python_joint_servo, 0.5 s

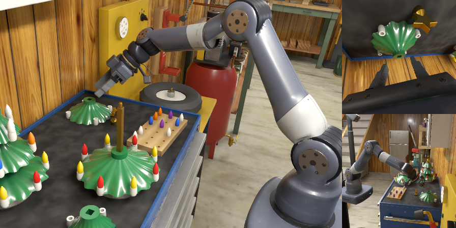R joints 10 49 58 46 52 -75, 735 4 92, 52 48 -71, -67 75 1, 57. Torso joints 524. Base. Camera 89 762 529, 40 -79 -46, -87 -49 9
arm.servo_j([0.182, 0.856, 1.020, 0.800, 0.901, -1.306])
arm.gripper.move(0.057)
torso.move(0.524)
base.move(0.000, 0.000, 0.000)

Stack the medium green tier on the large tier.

arm.servo_j([0.147, 0.919, 0.983, 0.807, 0.859, -1.300])
